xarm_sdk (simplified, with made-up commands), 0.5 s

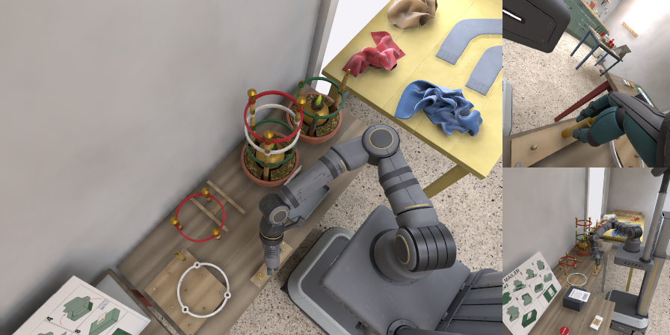R 307 221 69, -1 0 -100, -57 82 1, 9, tips 13 27 105, 21 48 106, 6 49 105. Base. Camera 255 350 1106, 27 -28 -92, -75 -66 -2
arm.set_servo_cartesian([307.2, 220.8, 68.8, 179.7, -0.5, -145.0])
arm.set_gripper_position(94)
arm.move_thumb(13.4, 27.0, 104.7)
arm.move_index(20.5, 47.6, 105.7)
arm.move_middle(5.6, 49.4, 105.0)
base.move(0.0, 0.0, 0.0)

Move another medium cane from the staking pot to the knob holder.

arm.set_servo_cartesian([307.1, 221.2, 65.4, 179.7, -0.5, -145.0])
arm.set_gripper_position(0)
arm.move_thumb(13.6, 28.0, 104.5)
arm.move_index(20.5, 46.6, 105.7)
arm.move_middle(5.1, 48.8, 104.8)
base.move(0.2, 0.2, 0.0)
